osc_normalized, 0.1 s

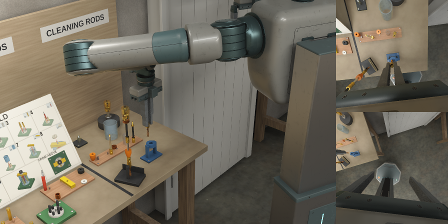R 362 -29 456, 0 0 -100, 0 -100 0, 128. L 402 382 164, 0 0 -100, 43 -90 0, 13. Base. Camera -1003 885 1032, 81 -34 -48, -40 -92 -2

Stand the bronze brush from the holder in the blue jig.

[0.000, 0.000, 0.000, 0.000, 0.000, 0.000, -1.00, 0.001, -0.003, -0.017, 0.000, 0.000, 0.000, 0.99, 0.000, 0.000, 0.000]
